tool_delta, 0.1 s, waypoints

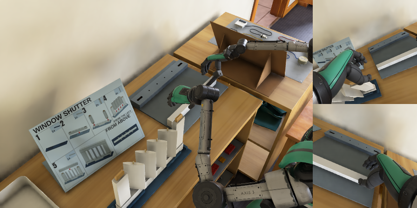R 260 1072 1223, -21 94 -27, -78 0 63, 42, tips 15 18 124, 21 75 126, 4 76 125, -13 76 122, -27 78 109. L 106 917 878, 8 96 25, 79 9 -60, 42, tips 15 -19 124, 21 -75 126, 4 -75 125, -12 -76 121, -28 -78 109. Base. Camera 1174, 0 72 69, 100 0 0

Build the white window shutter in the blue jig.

R501499500500500499499t500500500i500500500m500500500l500500500 L520490525503503499501t500500501i500499500m500499500r500500500l501499500 B500500499
